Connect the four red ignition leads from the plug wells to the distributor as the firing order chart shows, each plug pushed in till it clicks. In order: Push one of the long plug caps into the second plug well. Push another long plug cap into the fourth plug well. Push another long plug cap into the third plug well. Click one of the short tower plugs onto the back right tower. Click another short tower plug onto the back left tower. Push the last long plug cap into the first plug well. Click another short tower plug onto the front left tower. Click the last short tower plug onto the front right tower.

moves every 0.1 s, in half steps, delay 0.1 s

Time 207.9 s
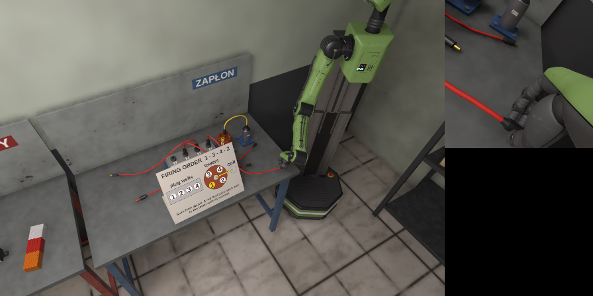C548 R590824502503600499474502596010t515532624i524557625m507557625r490543556e613754543

R521498523471496510500
R531492537471496508500
R539488549474498505500
R542486552480500503500
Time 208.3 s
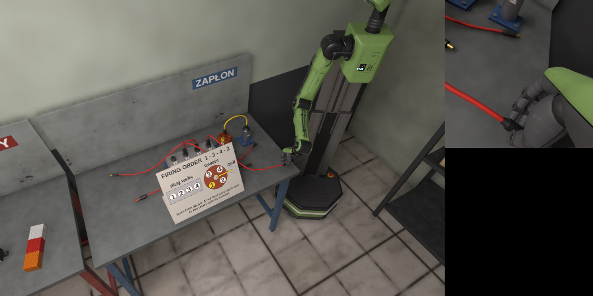C548 R595823507496598479471519594010t515532624i524557625m507557625r490543556e615759561

R542484552485500501500
R540480553487500500500
R534472553487498500500
R522456544485494501500
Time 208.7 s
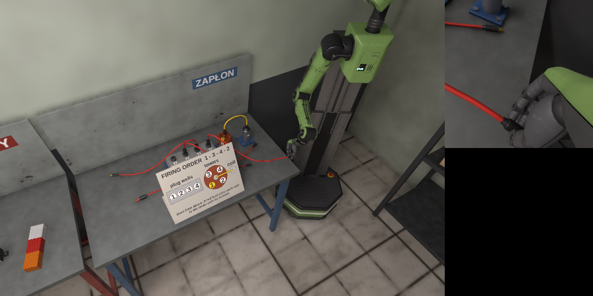C548 R604818520496594466470532590010t515532624i524557625m507557625r490543556e619759585

R508440535483490504500
R497428525483486506500
R494424517482484508500
R491428514484484509500
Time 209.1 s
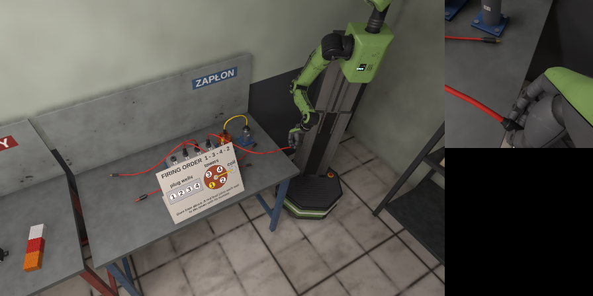C548 R605802526496588453460542582010t515532624i524557625m507557625r490543556e615754599

R491436512486486508500
R493446512489488507500
R492458510492490505500
R494478504496494505500
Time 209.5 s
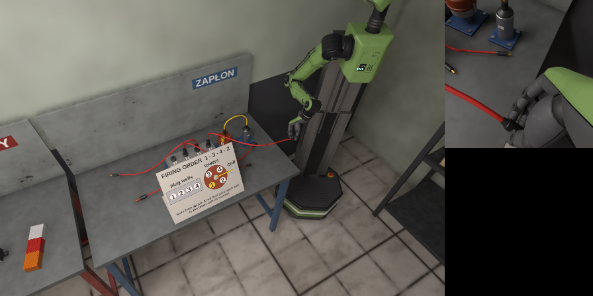C548 R603791528497584446451546574010t515532624i524557625m507557625r490543556e609750605

R497494501
hold
R501500498500500500500
hold
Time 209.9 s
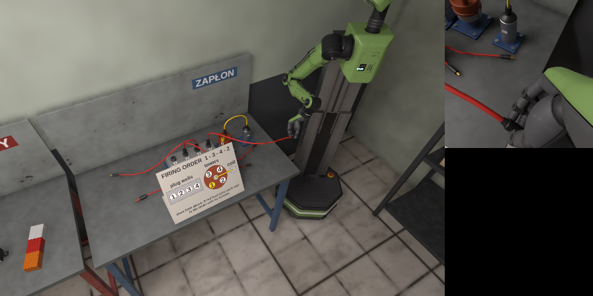C548 R603789528496583445449546573010t515532624i524557625m507557625r490543556e607748607

hold
hold
hold
hold
R500500500
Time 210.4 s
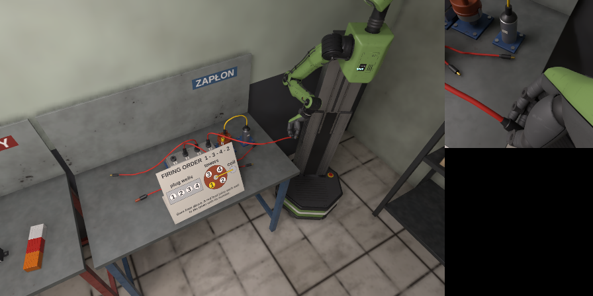C548 R603789528497583445449546573010t515532624i524557625m507557625r490543556e607748606

B500500499
B501500494
B503500484
B504500472
B506500461
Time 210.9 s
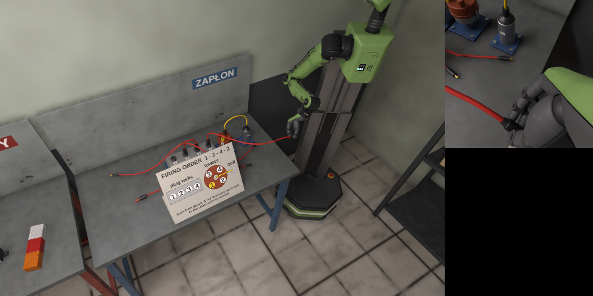C548 R601789530495583445452546574010t515532624i524557625m507557625r490543556e608748607

R499500502 B508500452
B509500443
B510499435
B512499430
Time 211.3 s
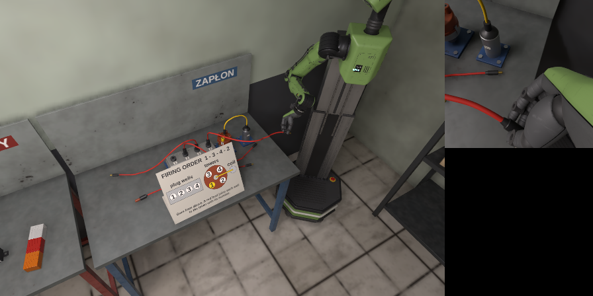C548 R592789541485583447466546582010t515532624i524557625m507557625r490543556e613748617

R498500502 B512499426
B512499423
B513499422
B513499423
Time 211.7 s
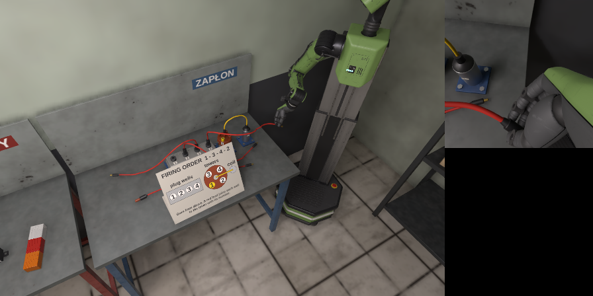C548 R583790558473583452486546588010t515532624i524557625m507557625r490543556e621748627

B512499425
B511499429
B511499436
B509499443
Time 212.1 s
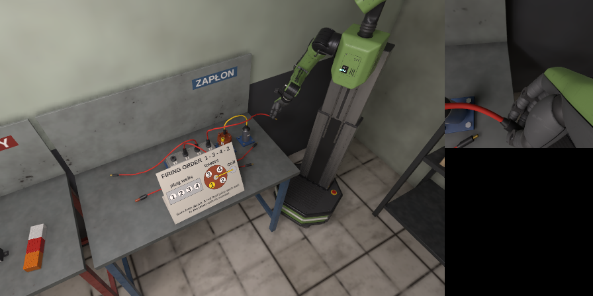C548 R578790575463583459505546589010t515532624i524557625m507557625r490543556e630748634

B508499452
B506500461
B505500472
R501500497 B503500483
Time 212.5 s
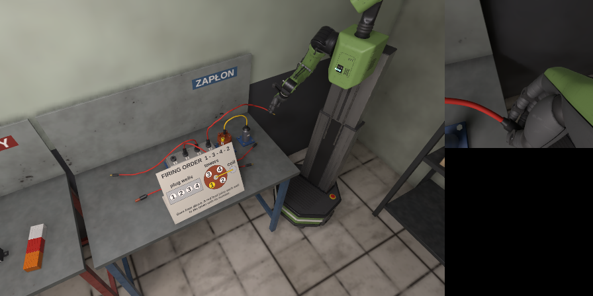C548 R577790584459583463515546587010t515532624i524557625m507557625r490543556e635748637

hold
R499498498
hold
hold
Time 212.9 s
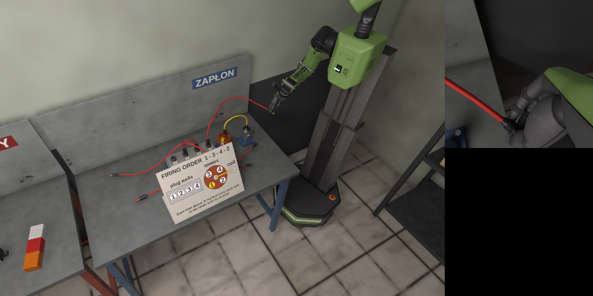C548 R577789585458583464517546587010t515532624i524557625m507557625r490543556e637748637

hold
hold
hold
hold
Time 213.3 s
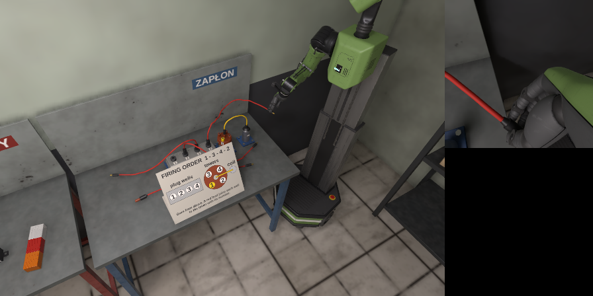C548 R577789585458583464517546587010t515532624i524557625m507557625r490543556e637748637

R479498497499494507500
R452498496498488514500
R430500497500484518500
R416500500499482522500
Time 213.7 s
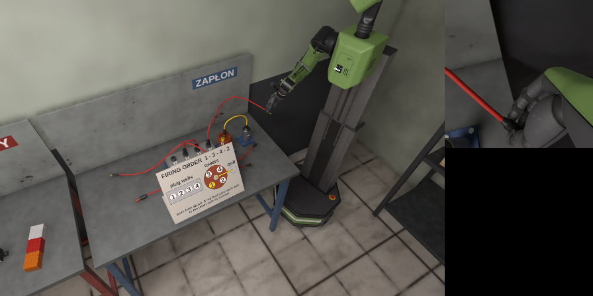C548 R570789584454580461508548588010t515532624i524557625m507557625r490543556e633747638

R409498499500480524500
R409498499500478524500
R411498498499476522500
R411500493498476523500
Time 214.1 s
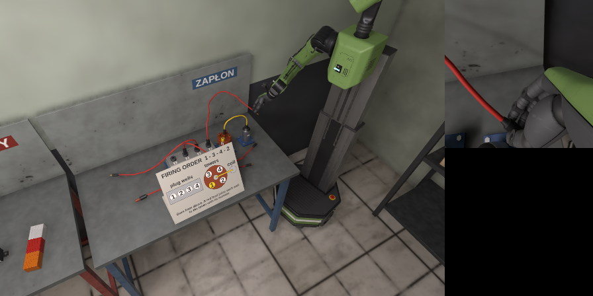C548 R550789584448572453486547587010t515532624i524557625m507557625r490543556e622743643

R413502488495476522500
R415502483494474520500
R421502478492472521500
R429502476492472519500
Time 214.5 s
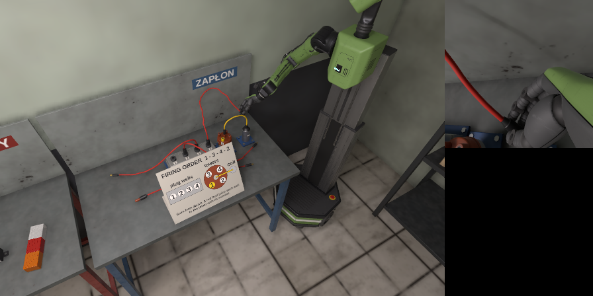C548 R529789579448560439459546579010t515532624i524557625m507557625r490543556e611739645

R437502474492474519500
R444502475490474520500
R449502476490474520500
R453502476490474520500
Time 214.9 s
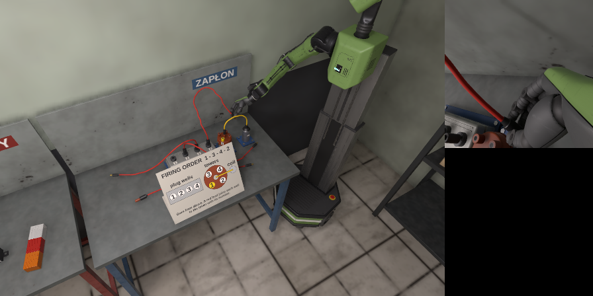C548 R518790574453549426440544567010t515532624i524557625m507557625r490543556e607739643

R459502475491474522500
R462502476491476522500
R464504479491478524500
R467504482492480526500
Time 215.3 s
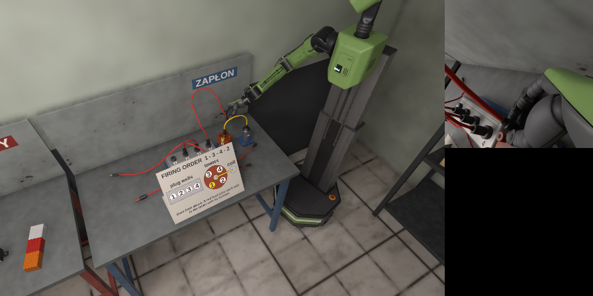C548 R509790568462534414420535549010t515532624i524557625m507557625r490543556e604743637

R468506484492480526500
R470508483491482528500
R474510483491484528500
R479508483492488530500
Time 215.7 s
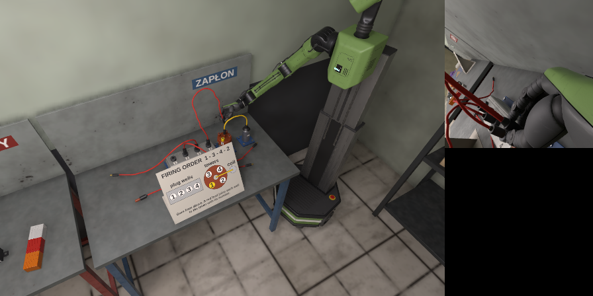C548 R503791565468523408409521537010t515532624i524557625m507557625r490543556e602746630

R485506483493490528500
R491504482494492525500
R498502486496494520500
R499502489496496515500
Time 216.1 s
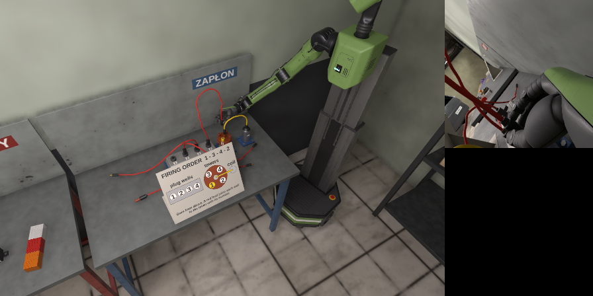C548 R501791561472512405404502529010t515532624i524557625m507557625r490543556e597750618

hold
hold
hold
hold
